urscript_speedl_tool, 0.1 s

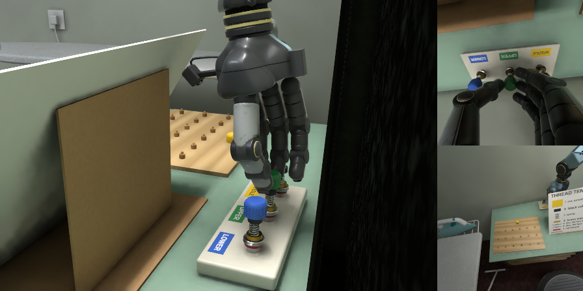R 73 220 522, 19 98 -9, 47 -1 88, 23, tips 0 -24 176, 30 17 177, 0 22 179, -30 17 177. Camera 1077, 1 34 94, 100 -2 0

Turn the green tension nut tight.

speedl(in_tool([0.001, 0.000, 0.007, 0.30, -0.02, 1.53]), a=5)
rq_move(242)
set_thumb([0.000, 0.000, 0.000])
set_index([0.000, 0.000, 0.000])
set_middle([0.000, 0.000, 0.000])
set_ring([0.000, 0.000, 0.000])
